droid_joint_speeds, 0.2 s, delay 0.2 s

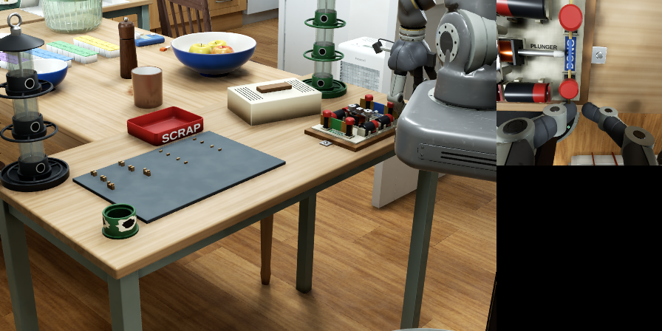R joints 51 24 -15 131 2 28 34, 225 -368 812, -2 -5 -100, -40 -92 5, 5, tips 0 -15 176, 30 124 157, 0 13 178, -30 122 159. Torso joints 699. Base. Camera -20 1280 1403, 34 -84 -42, -93 -37 1

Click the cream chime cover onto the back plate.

[-0.25, -0.27, -0.14, -0.02, -0.22, 0.33, 0.14, 0.96, 0.000, 0.000, 0.000, 0.000, 0.000, 0.000, 0.000, 0.000, 0.000, 0.000, 0.000, 0.000, 0.000, 0.000, 0.000, 0.00]
